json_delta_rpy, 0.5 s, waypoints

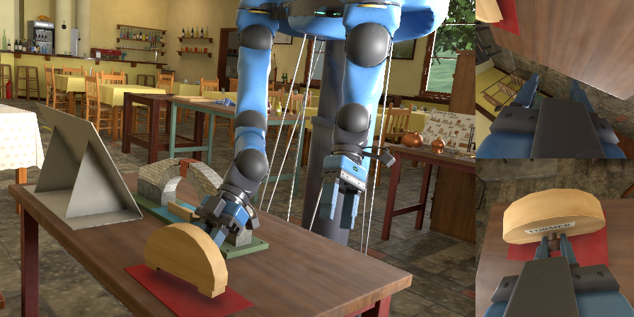R 609 261 855, 66 13 -74, 20 -98 0, 24. L 358 395 936, 40 26 -88, -91 4 -41, 64. Base. Camera 1118 947 1227, -64 -74 -20, -77 64 8

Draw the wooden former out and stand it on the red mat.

{"right": {"position": {"x": -1.3, "y": -0.3, "z": -6.6}, "rotation": {"roll": 0.4, "pitch": -1.1, "yaw": 0.0}, "grip": 0.13}, "left": {"position": {"x": -0.9, "y": 0.2, "z": -0.5}}, "base": {"forward": -0.2, "left": 0.1, "turn_left": 0.0}}
